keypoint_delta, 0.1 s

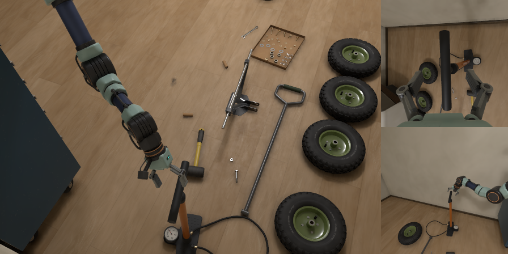R -99 1003 455, 33 83 -45, -88 44 18, 91. Base. Camera 1637, -3 83 56, 100 4 0

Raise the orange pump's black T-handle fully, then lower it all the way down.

R509531484477512503524488494
